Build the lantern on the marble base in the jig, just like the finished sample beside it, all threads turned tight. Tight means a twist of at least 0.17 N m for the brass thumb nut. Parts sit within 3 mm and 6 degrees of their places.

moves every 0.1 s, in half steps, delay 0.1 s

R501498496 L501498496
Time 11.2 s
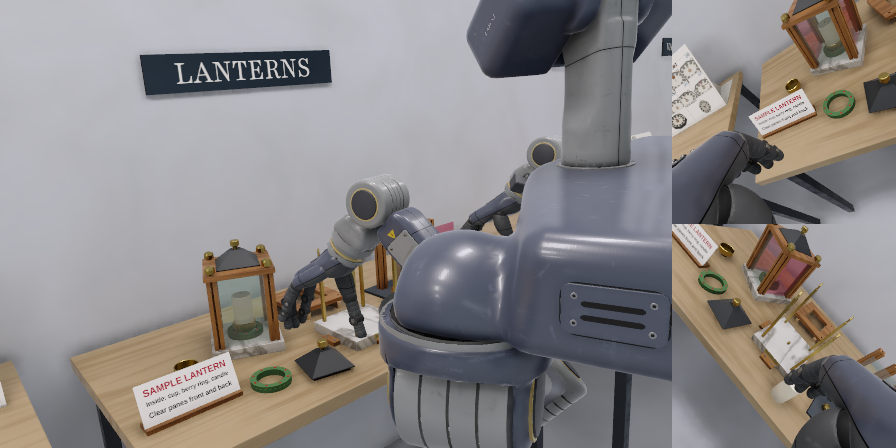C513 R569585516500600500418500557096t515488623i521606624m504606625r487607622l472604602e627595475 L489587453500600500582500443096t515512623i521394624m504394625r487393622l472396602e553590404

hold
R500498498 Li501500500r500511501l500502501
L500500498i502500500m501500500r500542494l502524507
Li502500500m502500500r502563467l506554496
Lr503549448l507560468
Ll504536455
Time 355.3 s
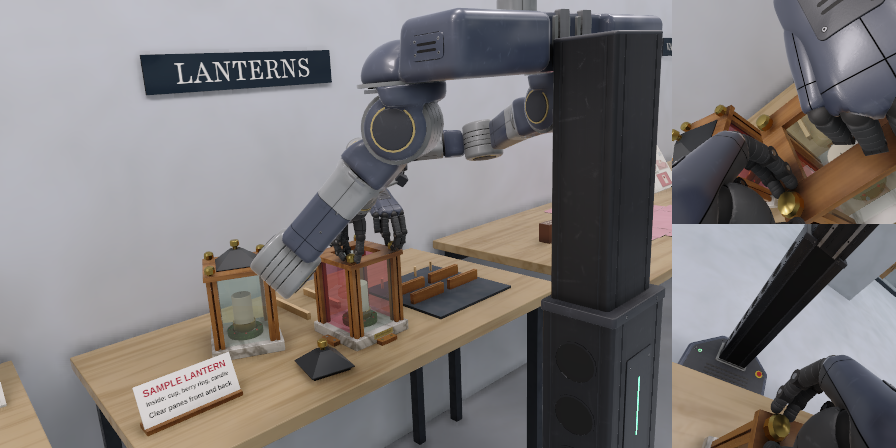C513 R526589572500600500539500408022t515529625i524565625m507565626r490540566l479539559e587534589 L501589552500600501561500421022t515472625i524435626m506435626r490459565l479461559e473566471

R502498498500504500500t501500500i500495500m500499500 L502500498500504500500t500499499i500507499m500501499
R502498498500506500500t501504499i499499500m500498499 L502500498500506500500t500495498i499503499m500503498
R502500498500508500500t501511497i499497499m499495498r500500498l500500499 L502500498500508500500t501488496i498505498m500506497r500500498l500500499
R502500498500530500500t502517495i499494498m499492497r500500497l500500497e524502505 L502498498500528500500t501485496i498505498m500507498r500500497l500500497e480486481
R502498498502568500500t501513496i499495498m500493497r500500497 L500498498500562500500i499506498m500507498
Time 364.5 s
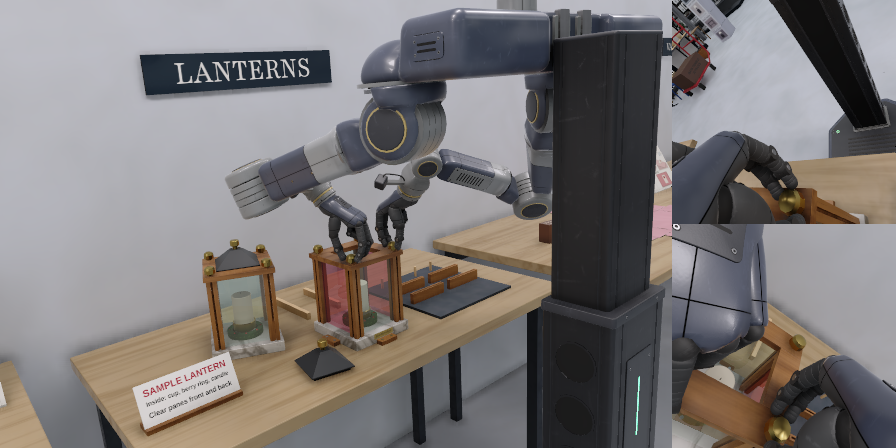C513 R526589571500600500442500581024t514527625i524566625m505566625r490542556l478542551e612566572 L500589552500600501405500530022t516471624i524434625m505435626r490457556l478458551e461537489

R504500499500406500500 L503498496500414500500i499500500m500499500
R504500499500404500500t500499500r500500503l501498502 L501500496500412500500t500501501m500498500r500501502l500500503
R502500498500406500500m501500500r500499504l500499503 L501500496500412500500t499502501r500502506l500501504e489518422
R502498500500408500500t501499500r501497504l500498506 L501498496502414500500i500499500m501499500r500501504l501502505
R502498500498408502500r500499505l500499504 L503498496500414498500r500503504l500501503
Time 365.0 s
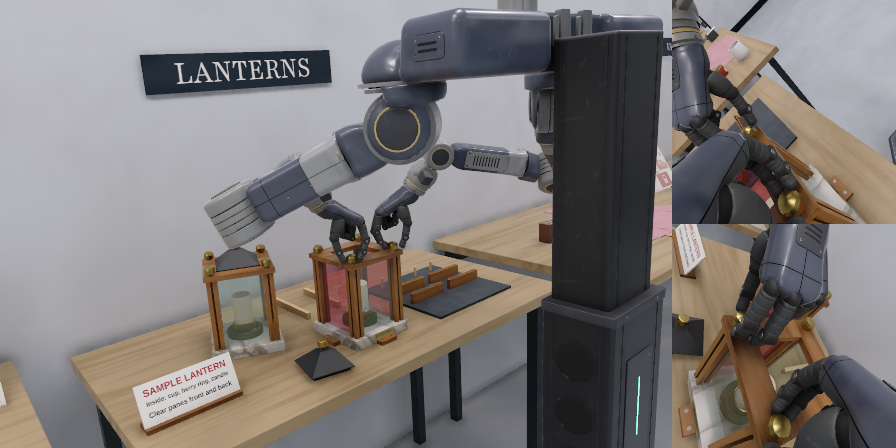C513 R526589571501600501400501508026t514526625i524568625m506568626r490542559l478541553e628553579 L500590552499600500412499452025t516473624i524433625m506433625r490458559l478459554e456543468

R500498500498408502500r500500504 L502500498500416498500r500502504
R500498500500410500500r500501503l501500502 L502500498500416500500l500500502
R500498500500408500500r500500502 L502500498500414500500
R500498498500406500500r500500502 L502498498500412500500r500499501e519534509
R498500498500404500500l500500501 L502498498500412500500r500499501l500500501
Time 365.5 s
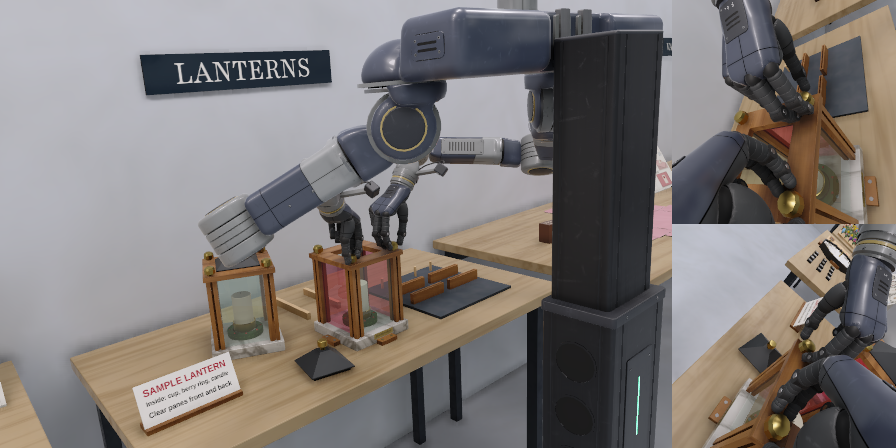C513 R527589572500600501429501429027t515526625i524568625m506568626r490541564l479539558e619544587 L500590551500600500474500403026t515474624i524432625m506433625r490461564l478460558e457548458

R498500500500404500500l500500501e405470517 L500498500500410500500r500499501
R500498498500404500500 L500500500500410502500
R500498498500406500500e409466504 L500500498500412502500r500500501l501501501e542532574
R500500498500422500500 L502500498500426502500
R500500498500444500500 L502500498498444502500
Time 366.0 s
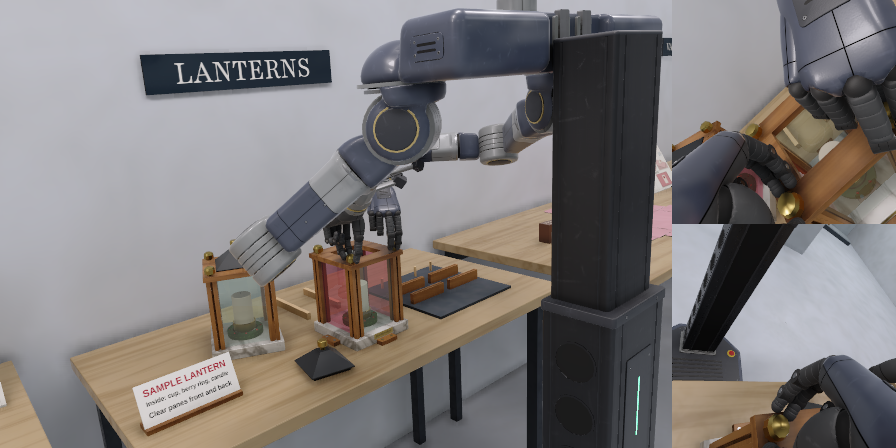C513 R526589572500600500513500401027t515526625i524568625m506568626r490541566l478539559e594537590 L501589552501600501555500416027t515474624i524432625m506433625r490460566l478460559e466560470

R502498498500468500500 L502500498498468500500
R502498498
hold
hold
hold
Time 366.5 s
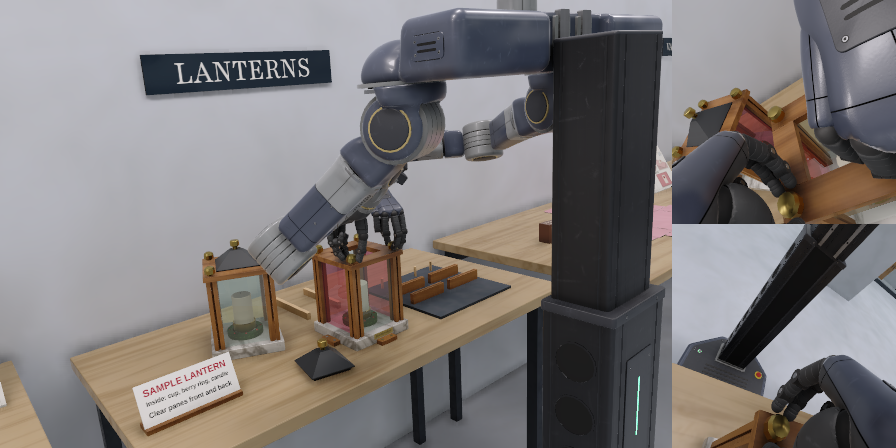C513 R526589572500600500539500408027t515526625i524568625m506568626r490541566l478539559e587534589 L501589552500600500575500434027t515474624i524432625m506433625r490460566l479461560e471562477

hold
hold
R502500498
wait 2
Rt500503500i500498500m500497500 Lt500498500i500501500m500502500
R500500498502502500500t500506500i500496500m500494500 L500500498500502500500t500495500i500504500m500505500
Ri500496500
R502498498500504500500t500505500i500501500m500499500 L500498498500502500500t500498500i500504500m500505500
R502498498500506500500t500503499i500499500m500497499 L500498498500506502500t500501500i500504501m500500499
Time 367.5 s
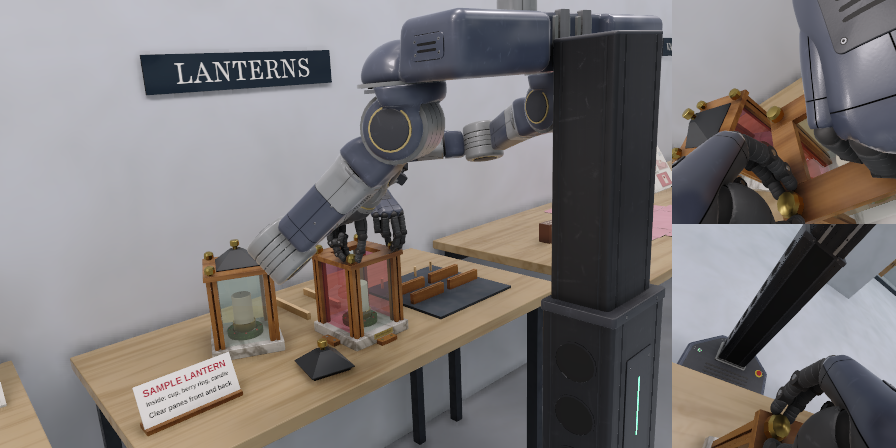C513 R526589572500600500538500408020t515530625i524565625m506564626r490541566l478539559e587535589 L501589552500600500574500433021t515471625i524435625m507436626r490460566l479461560e471562477

R500500498500514500500t501510497i499495499m500494497r500500498l501500499 L500500498500514502500i500502501
R502500498500546500500t502516495i499492498m499490496r500500497l501500497e540510505 L502500498500542500500t500492498i500501499m500504499r500500499l500500499e473484462
R502498498500580502500t502517495i499491498m499490496r500500497 L503498496500570500500t501485496i499503498m499507498r500500497l500500497
R503498496500594502500i499491497r500500497l501500497e591530500 L501496496500582500500i499504498e455466429
R503498496500598500500r500500497 L501496496500586498500t500486496i499506498m500507497r500500497l501500497
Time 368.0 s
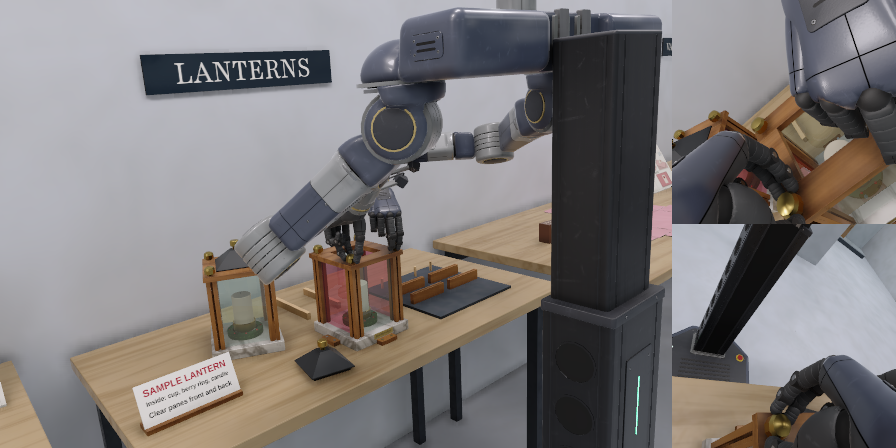C513 R526590572500600500504500400017t515532624i524564625m506563625r490541563l479539557e596538590 L501590552500600500550500413018t516470624i524437625m506437625r490460565l479461558e466559470

R502498498500598500500r500500497l500500498e591528486 L498498498502588498500t499485496i499507498m500508497r500500497
R502496498500596502500t503517494r500500497l500500498 L499498496502586498500t499484495r500500497l501499498
R503496496500596502500t502512497i499495499m500494498l500500498 L499496496500586500500r500500497l500500498
R503498496500596500500r500501497l500501498e568514477 L498498498500586500500t499485495m500509496r500500497l500500498
R501498496500594500500t502513496i498494498m500493497 L498496500502582498500
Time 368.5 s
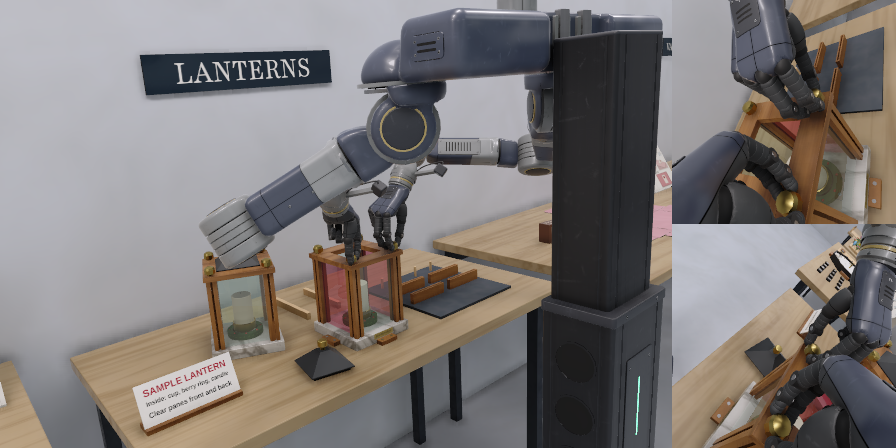C513 R526590572500600500423500437016t515532624i524564625m506563625r490540559l479540553e621546585 L501590551499600499471499404017t517468624i524437625m506437625r490460560l479460554e456546458

R501498496500590500500t502516495i498492498m500491497l500501499 L498496500502580498500r500499498l500499498
R501498496500588500500t503517494m500491496r499501499l500501499 L498496500500580498500
R501498496500588500500 L500496500500578500500
R499498496500592500500r500501499l500501499 L500496500502580500500t498486495r499499499l500499499
R499498496500596500500 L500496498500584500500e512480576
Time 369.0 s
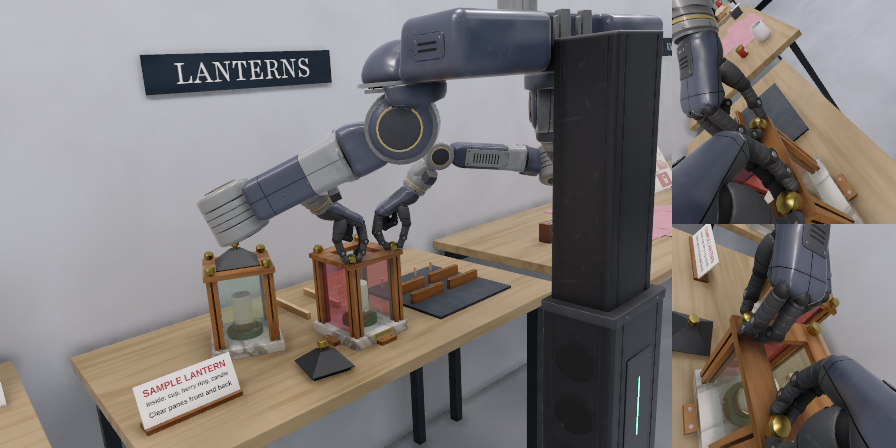C513 R527590572500600500401500517016t515532624i524564625m506563625r490542556l478541551e629552580 L500590551500600500413500450017t517468624i524437625m506437625r491459558l479459552e455542467

R499496496500598500500 L500496500500586500500
R498496498500598500500 L500496500500586500500r500499499
R499496496500584498500e409530487 L500496500500574498500t498487496i499506498e524474576
R499496496500564498500 L500496500500558500500t499485495m499510496r500498499
R501496496502540498500 L500496498500536500500
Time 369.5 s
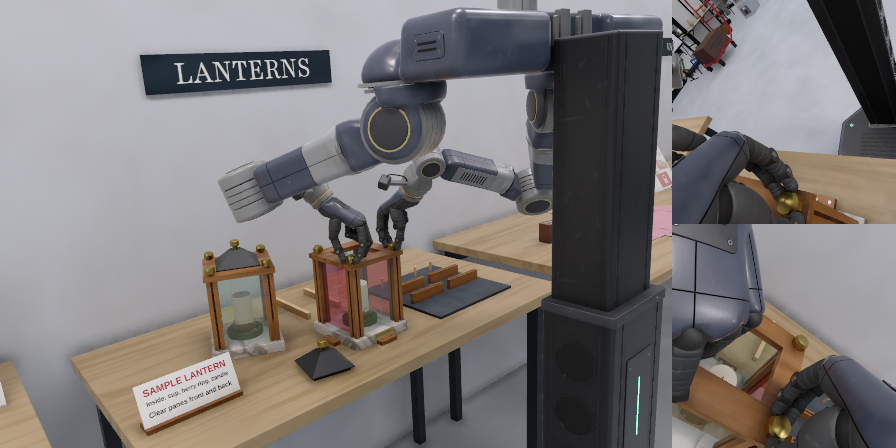C513 R526590571499600499450500587017t514531624i523563625m506562625r490542556l478542551e610565573 L500590552500600500403500525017t516469624i524437625m506437625r490458556l478459551e459536488

hold
hold
R500496498t503516495m500492497r499501500 Lt498489497i499505499m500508497
Rt502508498i499496499m500496499 Lt499495499i500502500m500504499
R500496498500498498500t500499500i500501500m500501500r500499500 L502496498500496502500t501500500i500500499m500500499
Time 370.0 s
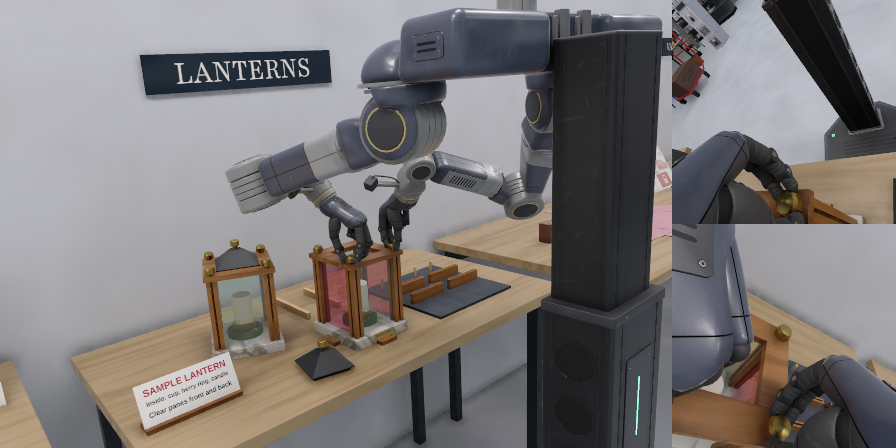C513 R526590571499600500466499594017t514531624i523564625m506563626r490543556l478542551e604567572 L500590552501600500408500540017t516469624i524437625m506437625r490457556l478459551e461535492

R500496498500490498500t500499500i500502500m500501500r501499500 L502496498500490500500t500501500i500499500m500499500
R500498498500478500500t500498500i500503500m500503500 L500496498500480500500t500502500i500497500m500497500
R502500498500452500500t500497500i500504500m500503500e552484515 L500498498500456500500t500502500i500497500
R502500498500424500500i500502500 L501500496500432500500e476518438
R502500498498410498500m500502500 L503500496500420500500
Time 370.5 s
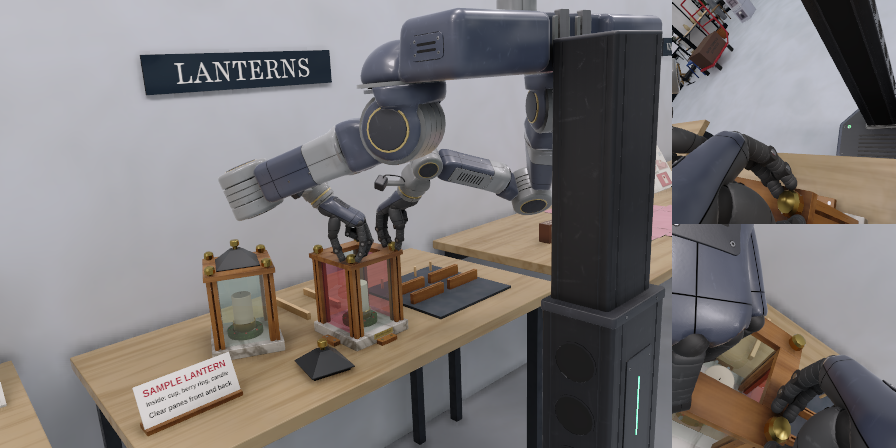C513 R526589571500600501441499581025t514527625i524568626m506566626r491542556l478542551e610565574 L500589552500600500401500515024t516472624i524433625m506433625r490457556l478459551e459536487

R504500499498406498500m500501499r500499502l500499503 L503498496500414500500e481520421
R504498499500404500500t501499500r499499506 L503498496500414500500t499501500r500501502l500501502
R502498500500406502500l501498506 L500498498502414500500m500499500r500500504l501503503e489510432
R502500500498410502500t501500500l500499503 L500500498500416500500t499502500r500501504l500502505
R502500502498412500500r500500502 L502500498500420498500r500503504l500501503
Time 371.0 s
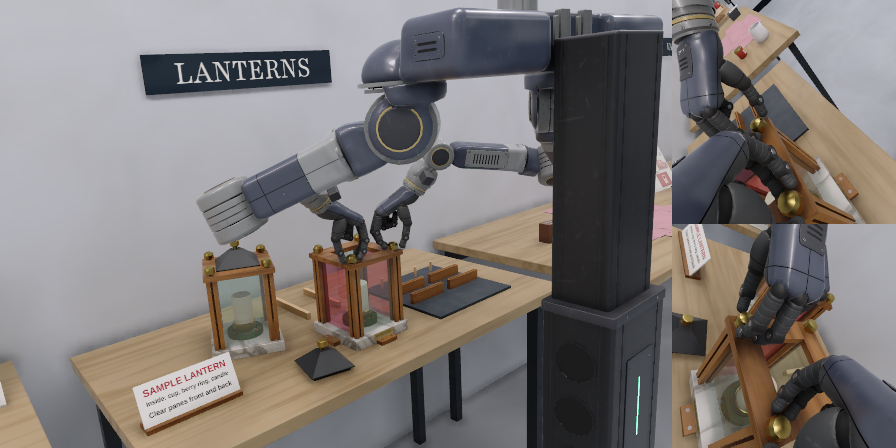C513 R526590571501600501400501506027t515526625i524568626m506568625r490541561l478540556e628551580 L500589551499600500421499439025t515473624i524433625m506433625r490457559l479461554e454541466

R500498502500410502500r500500502l500500502 L503500496500420500500i500499500r500502504l501501503e511530463
R498498500500408502500r500500502 L503500496500416500500r500501505l501500502
R500498498500406500500r500500502 L502498498500414500500
R500498498500404500500r500500502l501500501 L502498500500412500500l500500501
R498498498498402500500l501500501 L500498500500410500500l500500501
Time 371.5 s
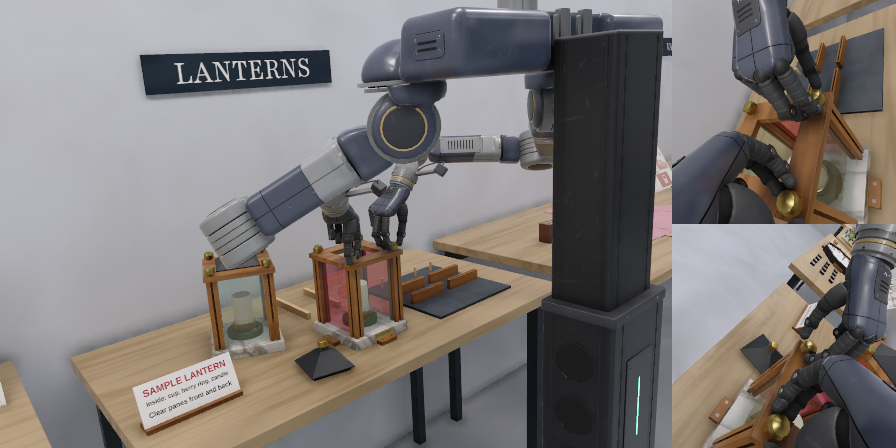C513 R526589572500600501431501427027t515526625i524568626m506568625r490541564l478540558e620542587 L500589551500600500487500401027t515474624i524432625m506432625r490460565l479461558e457548458

R498500498500402500500e403474517 L500498500500410500500l500500501
R500500498500402500500l500499501 L500500500500410502500l500499501
R500498498500402500500 L500500498500410502500e537526582
R500498498500416500500 L500500498500422502500
R502498498502438500500e438476496 L500500498498442502500e530506561
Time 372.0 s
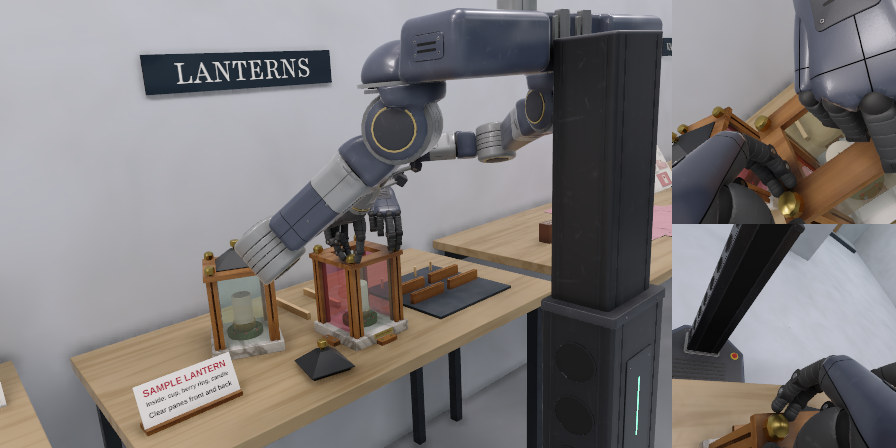C513 R526589572500600500517500401027t515526625i524568626m506568625r490541566l478539559e595536590 L500589552501600501565500424027t515474624i524432625m506432625r490460566l478461559e467560472

R502498498502462500500 L503500496498464502500
hold
hold
R502500498500500500500 L500500498500500500500
R500500498
Rt500502500i500499500 Lt500499500m500501500
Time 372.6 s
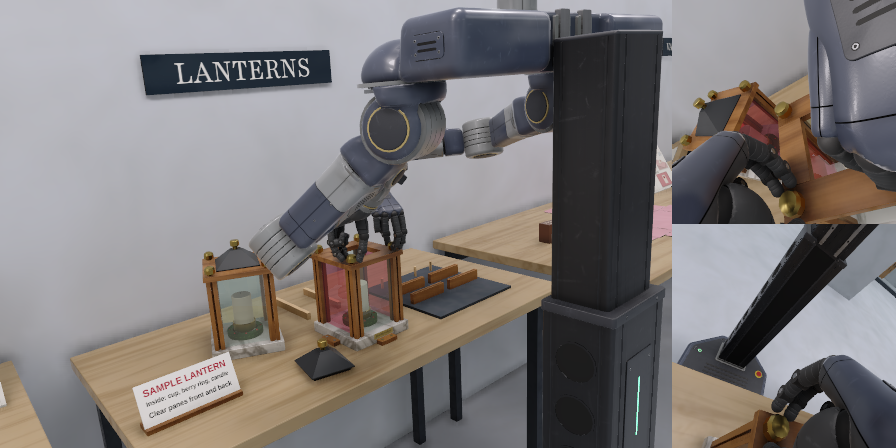C513 R526589572500600500539500408027t515526625i524568626m506568625r490541566l478539559e587533590 L501589551500600501580500441027t515474624i524432625m506432625r490460566l478461559e471561480

Rt500506500i500495500m500495500 Lt500495500i500504500m500505500
R502500498500502500500i500495500 L502498498500502500500
Rt500505500i500494500m500495500 Lt500496500i500504500m500505500
R502498498502502500500t500502499i500498499m500500499 L500498500500502500500t500501500m500501500
R500498498502504500500t502517494i499491497m500493497r500500499l501501499 L500500500500506500500t501486496i499507498m500507497r500500499l501500499
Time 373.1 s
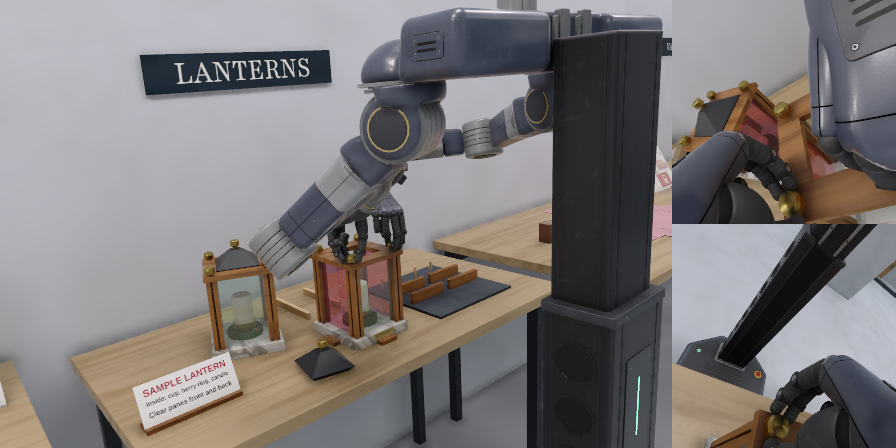C513 R526589572500600500539500408020t515530625i524565626m506564625r490541566l478539559e587533590 L501589551500600500580500440020t515471625i524435625m506436626r490460566l478461559e471561480

R500500500500508500500t504531487i498485494m499487494r500500497l501500497 L500500498500510500500t503471488i498513495m500514493r500500497l501500497
R502498498500528500500t505538482i497480492m499482492l501500497 L502498498500530500500t504462482i497517494m499517491
R502498498500554500500t505536482r500500497e548514507 L500496498500562500500r500500497l500500497e463480446
R503496496500570502500i496480493r500500497l501500498 L500496498500582500500i497517494m500516492r500500497
R503496496500574502500i496481493l501501498 L498494498502586500500l501499498e453460429
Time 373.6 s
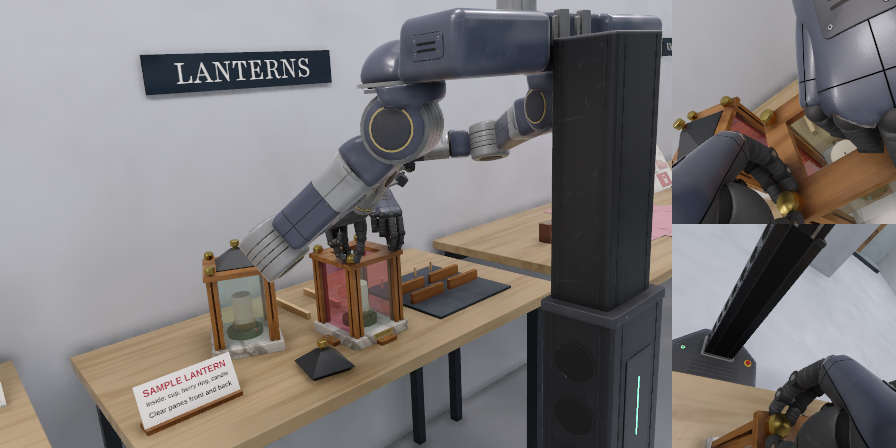C513 R526590572500600500517500401015t515533624i525563625m505562624r490541562l479539556e593535590 L501590551500600500562500421015t516468624i523437625m504439624r490460563l479461556e467559473

R503496496500566500500r500500497l500500498 L498494498502576500500r500500497l501499498
R501496496500550500500l500500498e545510496 L500494498502558500500
R501496496500530502500r500501497l500500498 L500494500500534498500t501465483r500499497l500500498
L500494498500514498500
hold
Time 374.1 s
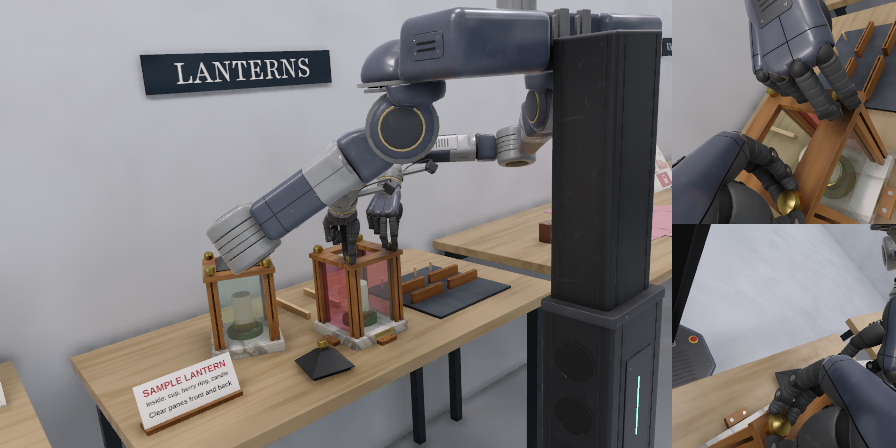C513 R526590572500600500464500407015t515533624i525563625m505562625r490541559l479540553e608540590 L500590551500600500506500400015t517468624i524437625m506439624r490460559l479460553e459551460

Rr500501498l500501499 Lm499515493r499499499l500499499
hold
R501496496500508500500 L502494498500508500500
R501496496500520500500t506535483i495480492r499501499l500501499 L500494500500522502500r500499499l500499499
R501496496500538500500 L500494498500542502500
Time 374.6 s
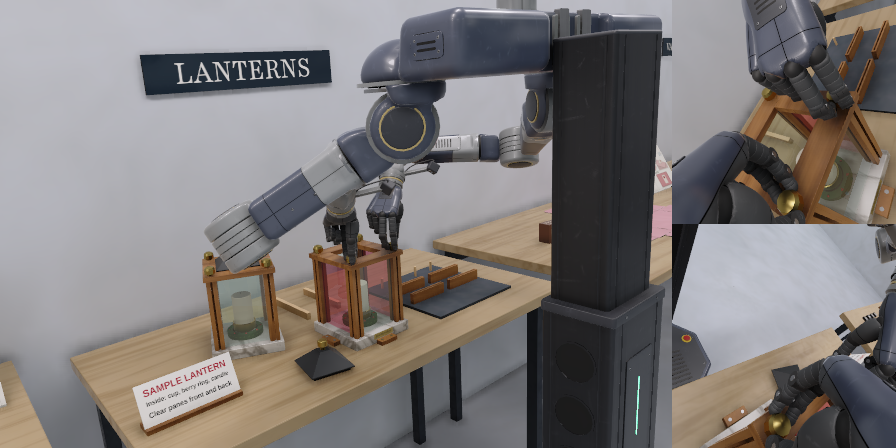C513 R526590572500600500459500409015t515533624i525563625m505562625r490542556l478541551e609540590 L500590551500600500500500400014t517468624i524437625m505440624r490458557l478459551e458550459

R501496496500558500500e549506493 L500494498500562500500
R501496496502570500500 L500496498500576500500
R501496496502574500500 L500496498500582500500t499465483r500499500
R500496498500578502500 L500494500500584500500
R500496498500580502500 L500494500500586500500
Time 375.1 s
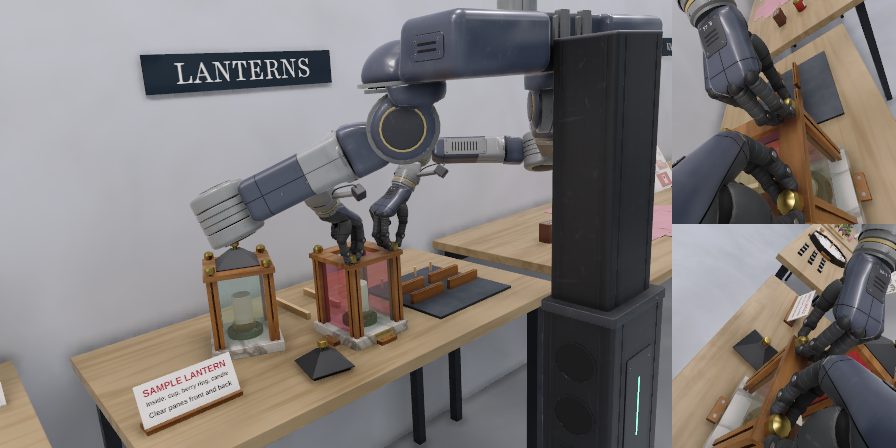C513 R526590572500600500415500447015t516532624i523563625m505561624r490543556l478541551e622543587 L500590551500600500439500420014t517468624i524437625m505440624r490457556l478458551e453541459

R501496496500580500500 L500494500500588500500
R501498496500580500500 L500494500500588500500
R501498496500582500500 L500494500500590500500e515480585
R500496498500582500500 L500494498500590502500
R500496498500580500500 L502494498500586502500
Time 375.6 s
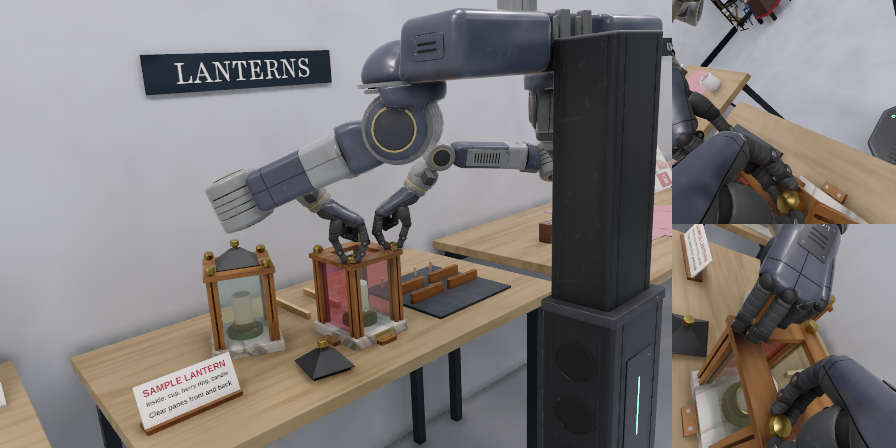C513 R526590571500600500402500520015t512533624i523563625m506562625r490543556l478541551e629548582 L500590552501600501400501491014t517467624i524437625m505440625r490457556l478458551e456539476

R500496498500578498500e447542489 L502494498500582502500t498466484i497518493e531472583
R500496500502566498500 L502494498500570502500
R502496500502548498500t512536482i498482492 L503494496498552502500
R504494501500530498500 L501494496498532502500t495467483i498520492
R504496501500514498500t515536482i497483493m499482491
